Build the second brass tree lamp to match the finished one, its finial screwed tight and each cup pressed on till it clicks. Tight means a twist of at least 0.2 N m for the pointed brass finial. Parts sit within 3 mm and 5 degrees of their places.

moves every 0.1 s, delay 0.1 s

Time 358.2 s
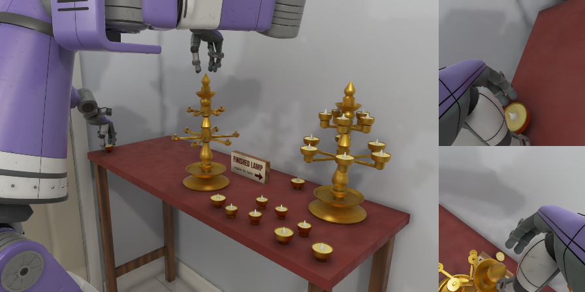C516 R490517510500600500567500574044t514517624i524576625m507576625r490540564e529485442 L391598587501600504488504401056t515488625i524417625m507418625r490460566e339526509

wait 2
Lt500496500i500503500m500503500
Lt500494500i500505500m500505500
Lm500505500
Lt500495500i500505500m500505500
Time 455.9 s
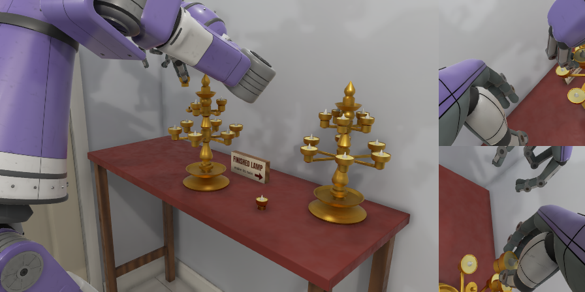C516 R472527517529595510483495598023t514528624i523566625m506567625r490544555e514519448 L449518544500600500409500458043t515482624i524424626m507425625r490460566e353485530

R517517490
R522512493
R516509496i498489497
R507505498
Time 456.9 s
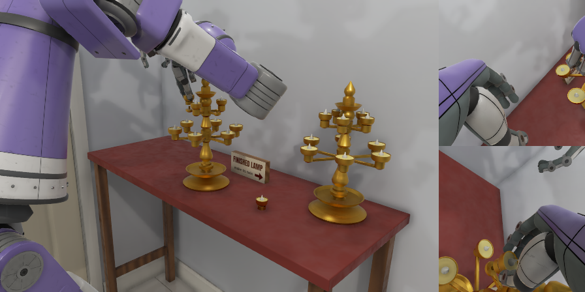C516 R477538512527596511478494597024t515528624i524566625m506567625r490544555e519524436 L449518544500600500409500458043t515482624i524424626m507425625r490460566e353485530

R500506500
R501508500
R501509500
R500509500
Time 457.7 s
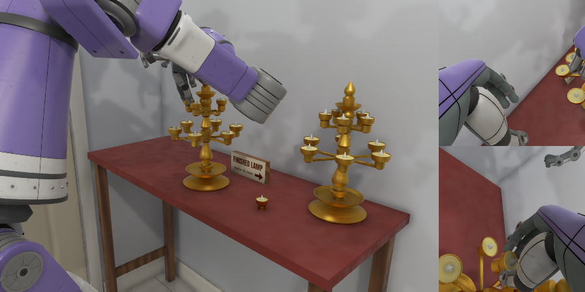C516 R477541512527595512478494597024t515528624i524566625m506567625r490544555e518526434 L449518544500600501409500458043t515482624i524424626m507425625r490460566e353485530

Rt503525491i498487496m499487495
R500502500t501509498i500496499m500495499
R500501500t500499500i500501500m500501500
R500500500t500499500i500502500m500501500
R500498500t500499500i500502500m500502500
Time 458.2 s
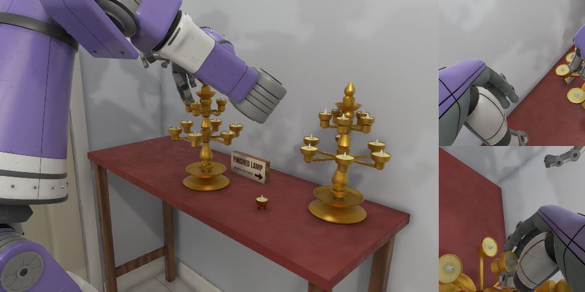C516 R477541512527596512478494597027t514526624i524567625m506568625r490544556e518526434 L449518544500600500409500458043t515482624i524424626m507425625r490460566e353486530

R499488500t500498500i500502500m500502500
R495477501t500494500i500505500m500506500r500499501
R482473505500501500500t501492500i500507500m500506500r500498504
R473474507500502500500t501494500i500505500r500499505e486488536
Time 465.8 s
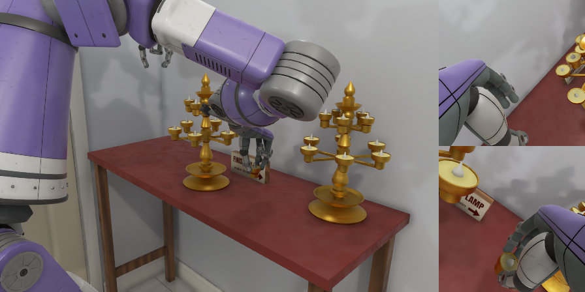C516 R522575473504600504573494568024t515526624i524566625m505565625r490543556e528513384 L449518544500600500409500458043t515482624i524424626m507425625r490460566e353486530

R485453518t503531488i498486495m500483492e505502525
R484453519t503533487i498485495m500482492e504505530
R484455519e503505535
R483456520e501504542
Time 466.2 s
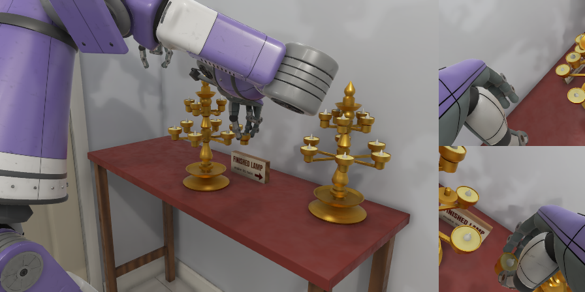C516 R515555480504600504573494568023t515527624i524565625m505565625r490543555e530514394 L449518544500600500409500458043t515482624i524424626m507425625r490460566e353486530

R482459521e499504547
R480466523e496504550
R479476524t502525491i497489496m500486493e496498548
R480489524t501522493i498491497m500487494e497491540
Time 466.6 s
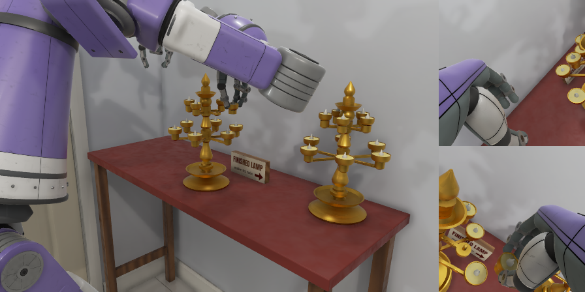C516 R507538489504600504573494568023t515527624i525565625m505565625r490543555e530516413 L449518544500600501409500458043t515482624i524424626m507425625r490460566e353485530

R481498523t502524492i498490497m500486494e497488533
R486505517t502528490i498488496m500485493e496494522
R491507511t503531488i498486495m500483492
R495505505t502529489i498487496m500484493
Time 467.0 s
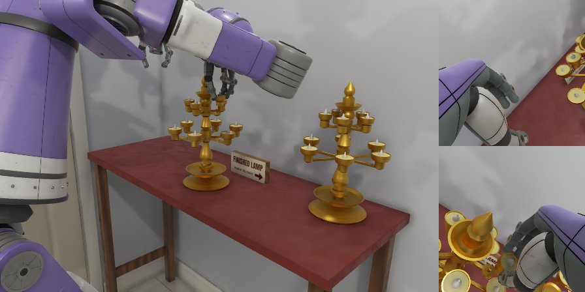C516 R499536498504600504573495568024t515526624i524565625m505565625r490543555e529512428 L449518544500600501409500458043t515482624i524424626m507425625r490460566e353485530

Rt501523493i498490497m500487495
R500501500
hold
hold
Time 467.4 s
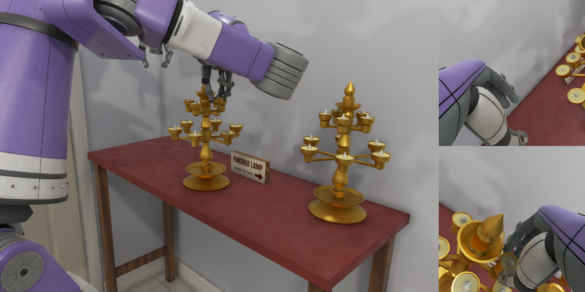C516 R498537500504600504573495568024t515526624i524565625m506565625r490543555e528513429 L449518544500600500409500458043t515482624i524424626m507425625r490460566e353485530

hold
R500501500
R500502500
R500506500
R500509500
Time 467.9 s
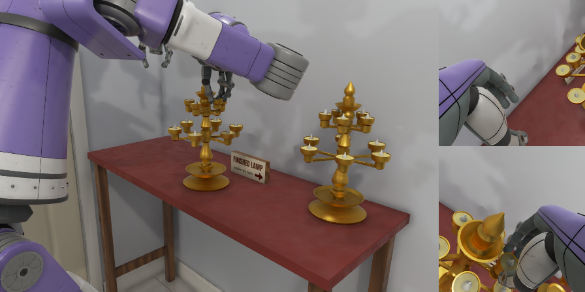C516 R498538500504600504573494568024t515526624i524565625m506565625r490543555e528514429 L449518544500600500409500458043t515482624i524424626m507425625r490460566e353485530

R500510500
R500509500
hold
Rt502527491i498489497m500486494
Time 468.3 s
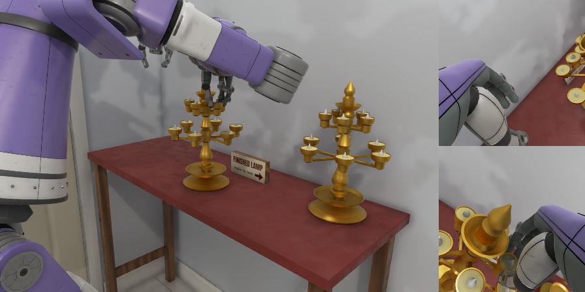C516 R498541500504600505573494568024t515526624i524565625m506565625r490543555e527515428 L448518544500600501409500458043t515482624i524424626m507425625r490460566e353485530

Rt503530489i498487496m500484493
Rt503533487i498486495m500482492
Rt502525491i498489496m500486494
R501503500t500509498i499496499m500495498
R500501500t500499500i500501500m499500500
R500500500t500499500i500502500m499501500
R500498500t500498500i500502500m500502500
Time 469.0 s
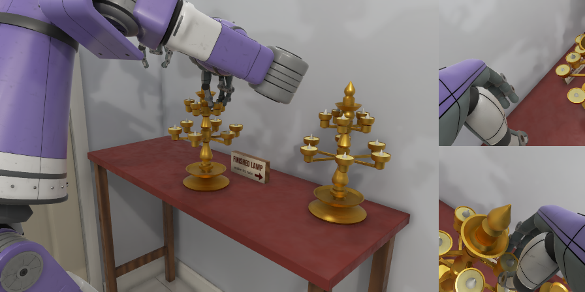C516 R498541500504600504573494568026t515524624i524566625m506566625r490543555e527515428 L448518544500600500409500458043t515482624i524424626m507425625r490460566e353486530

R501487499t500498500i499502500m500503500
R504477495t500495500i500506500m500507500r500499502e507481501
R516475484t500495500i500507500m500508500r500499505e515471484
R529478475500501500500r500499506e517474466
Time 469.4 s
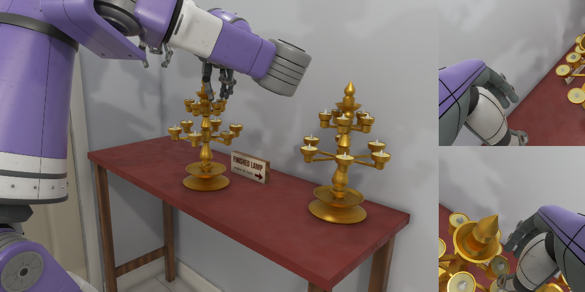C516 R499534498504600504573494568035t515521624i524571625m506571625r490543556e529512428 L448518544500600500409500458043t515482624i524424626m507425625r490460566e353485530

R538472480499503501500r500499505e514477467
R540465492498504502500m501501500r500499505e510477479
R540462500498504502500r500499504
R541460502499505501500r500499503
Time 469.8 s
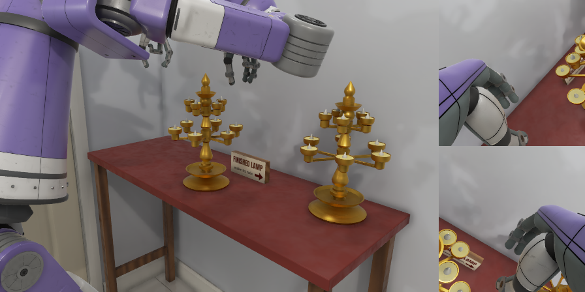C516 R515521492502600502576497565042t515518624i524575625m506575625r490541563e535501416 L449518544500600501409500458043t515482624i524424626m507425625r490460566e353485530

R538462502499504501500r500499502e504476496
R535465502499504501500e504474497
R527473501499503501500
R517483501499502500500
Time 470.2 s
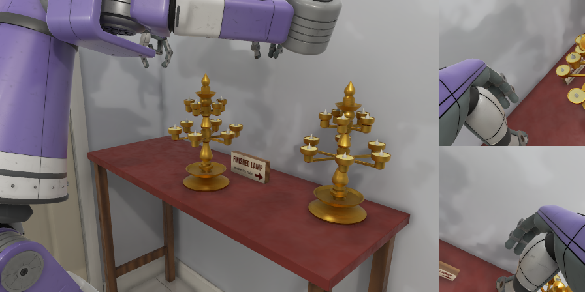C516 R531506493500600501580499560042t515518624i524575625m507575625r490540566e537491414 L449518544500600500409500458043t515482624i524424626m507425625r490460566e353485530

R509491501500501500500
hold
hold
hold
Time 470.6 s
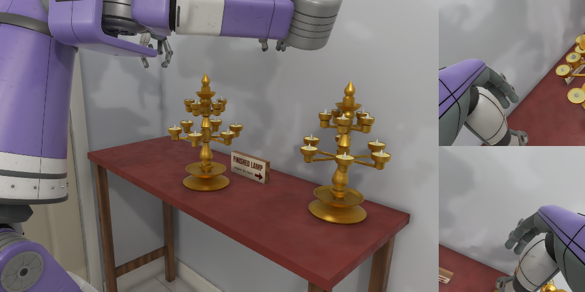C516 R534502493500600500581500559042t515518624i524575625m507575625r490540566e537488414 L449518544500600500409500458043t515482624i524424626m507425625r490460566e353485530

R507510499502498497500
R513522496504495495500
R516535488506493493500
R514539483507492492500
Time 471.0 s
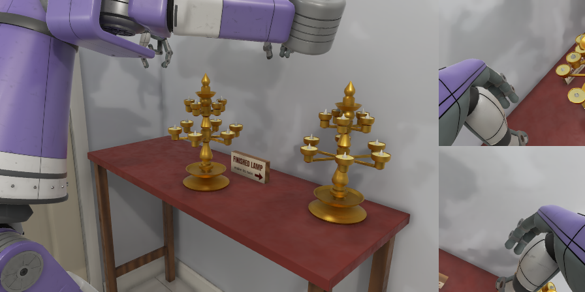C516 R538509492505600504578494563042t515518624i524575625m507575625r490540566e537490409 L448518544500600500409500458043t515482624i524424626m507425625r490460566e353485530

R507525487505494495500
R502509494502497498500
R500501500
hold
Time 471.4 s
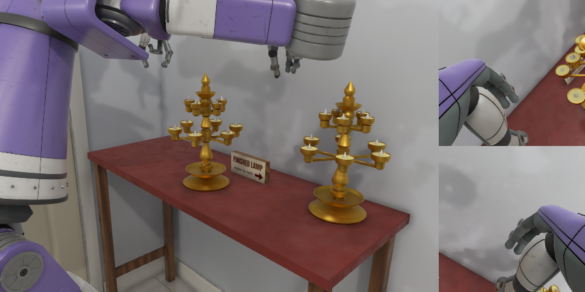C516 R541518487511599510572485567042t515518624i524575625m507575625r490540566e536493395 L448518544500600500409500458043t515482624i524424626m507425625r490460566e353485530

hold
Re499506503
Re498515505
Re497520507
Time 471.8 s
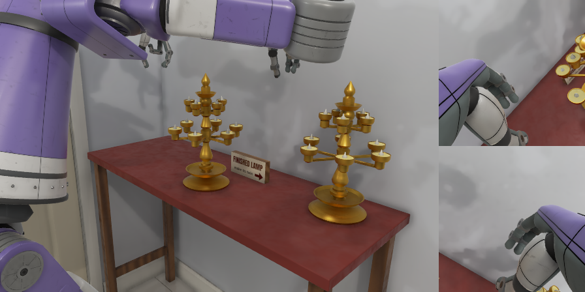C516 R541517488511599510572485567042t515518624i524575625m507575625r490540566e536494395 L449517544500600501409500458043t515482624i524424626m507425625r490460566e353485530

Re497522507
Re495526511
Re493529513
Re491530515
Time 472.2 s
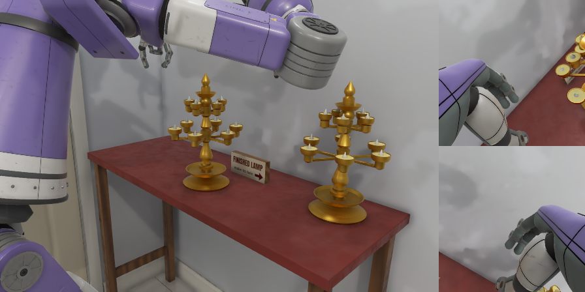C516 R541518488510599510572485567042t515518624i524575625m507575625r490540566e535503398 L449518544500600500409500458043t515482624i524424626m507425625r490460566e353486530

Re490531517
Re488531520
Re489523517
hold
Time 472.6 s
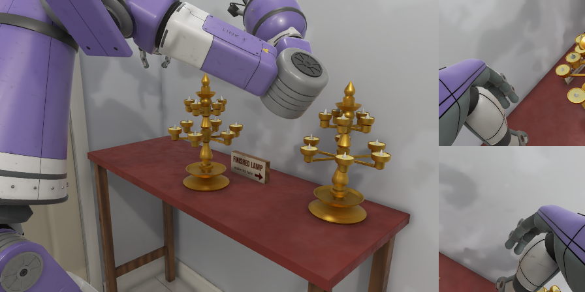C516 R541518488510599511572485567042t515518624i524575625m507575625r490540566e530517405 L449518544500600500409500458043t515482624i524424626m507425625r490460566e353486530

hold
hold
hold
R499515489503497497500
R498529477505494495500e492505441
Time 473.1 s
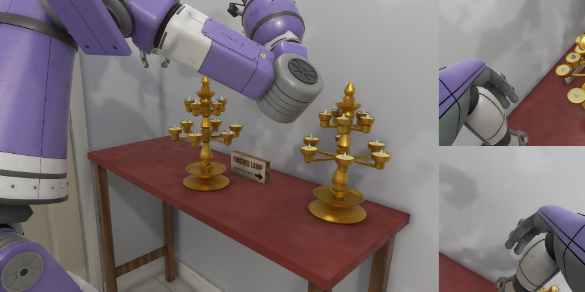C516 R541518488511599510573485567042t515518624i524575625m507575625r490540566e529519407 L449518544500600500409500458043t515482624i524424626m507425625r490460566e353485530

R497534470506493494500
R494531471507492494500e476509439
R492529474506493495500e463527452
R491532471506493495500e445541457
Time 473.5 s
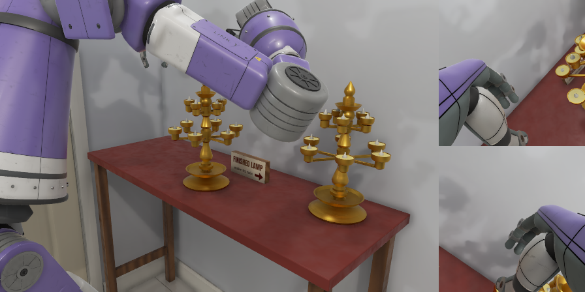C516 R540530477517596520564473572042t515518624i524575625m507575625r490540566e523522381 L449518544500600500409500458043t515482624i524424626m507425625r490460566e353485530

R490536464507492494500e428539452
R487538458508491494500e421521444
R483536456509491494500e424497441
R479532456509491494500e434476443
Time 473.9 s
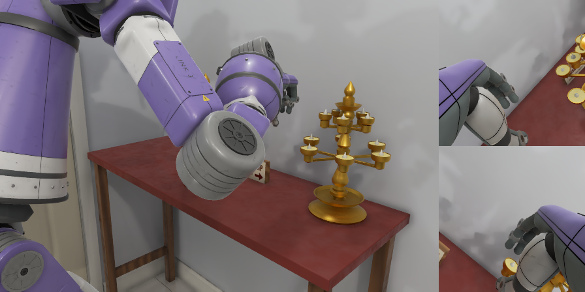C516 R536544463522592534552460576042t515518624i524575625m507575625r490540566e494536360 L449518544500600500409500458043t515482624i524424626m507425625r490460566e353485530

R477527458509491494500e451459449
R480521466508493496500e472454460
R486515475506495498500
R491509486504497499500
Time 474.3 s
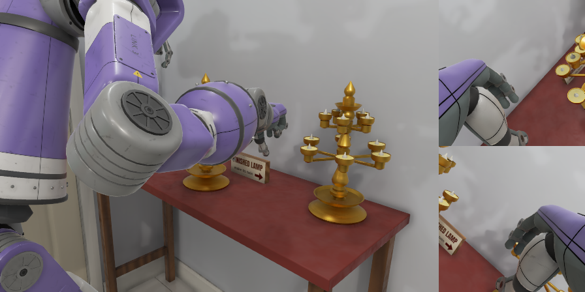C516 R527555446525584548538446575042t515518624i524575625m507575625r490540566e473521339 L448518544500600500409500458043t515482624i524424626m507425625r490460566e353486530

R496504494
hold
hold
hold
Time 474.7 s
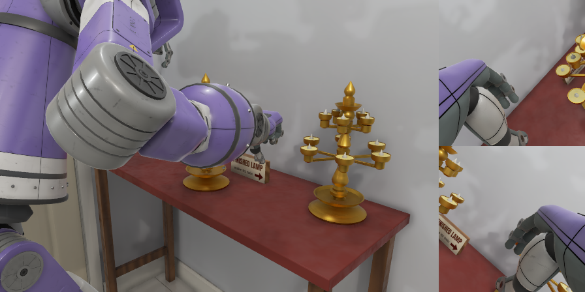C516 R525557442524582551536443574042t515518624i524575625m507575625r490540566e473514335 L449518544500600500409500458043t515482624i524424626m507425625r490460566e353486530

hold
hold
hold
hold
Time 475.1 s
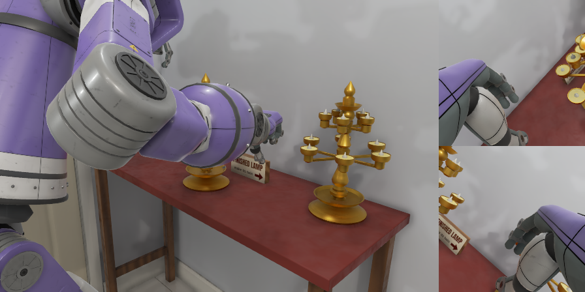C516 R525557442524582551536443574042t515518624i524575625m507575625r490540566e473514335 L449518544500600500409500458043t515482624i524424626m507425625r490460566e353486530

hold
hold
hold
hold
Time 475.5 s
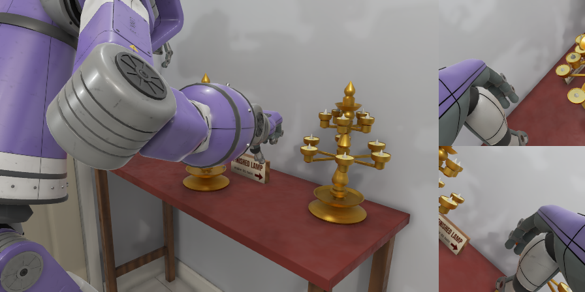C516 R525557442524582551536443574042t515518624i524575625m507575625r490540566e473514335 L449518544500600500409500458043t515482624i524424626m507425625r490460566e353486530

done
